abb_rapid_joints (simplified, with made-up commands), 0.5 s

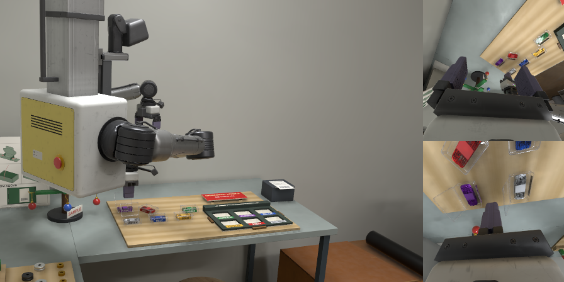R joints 81 -5 -106 95 79 -76 -48, 365 140 863, 0 0 -100, -49 -87 0, 0. L joints 86 43 -72 87 87 -105 44, 585 271 1085, 0 0 -100, 0 -100 0, 94. Torso joints 327. Base. Camera -846 -1172 1493, 78 59 -22, 61 -79 7
T_ROB_R: MoveAbsJ [81.0,-4.9,-105.6,95.4,79.3,-76.5,-47.9], v10, fine, tool0;
T_ROB_R: g_MoveTo 0.0;
T_ROB_L: MoveAbsJ [86.4,42.7,-72.5,87.2,86.5,-104.9,43.6], v10, fine, tool0;
T_ROB_L: g_MoveTo 94.0;
Set_torso [327.4];
Set_base [0.0,0.0,0.0];

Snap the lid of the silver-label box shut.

T_ROB_R: MoveAbsJ [80.1,-3.6,-108.0,97.0,77.6,-74.4,-46.6], v50, fine, tool0;
T_ROB_L: MoveAbsJ [86.4,42.6,-72.5,87.1,86.5,-104.9,43.6], v10, fine, tool0;
Set_base [0.0,0.1,0.0];
